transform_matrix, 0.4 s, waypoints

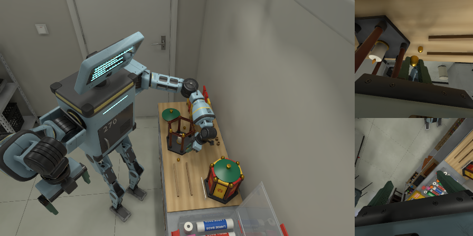R 378 -453 593, 0 0 -100, 0 100 0, 110. L 430 221 122, -46 -19 -87, 38 -92 0, 20. Base. Camera 801 -552 1273, -36 60 -72, 83 55 4
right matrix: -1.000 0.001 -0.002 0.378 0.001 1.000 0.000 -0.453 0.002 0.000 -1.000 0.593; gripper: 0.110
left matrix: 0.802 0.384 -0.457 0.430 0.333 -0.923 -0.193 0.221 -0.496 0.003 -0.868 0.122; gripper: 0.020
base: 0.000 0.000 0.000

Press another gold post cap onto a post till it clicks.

right matrix: -1.000 0.001 -0.003 0.379 0.001 1.000 0.000 -0.453 0.003 0.000 -1.000 0.592
left matrix: 0.704 0.585 -0.403 0.445 0.509 -0.811 -0.288 0.275 -0.496 -0.002 -0.869 0.204; gripper: 0.000
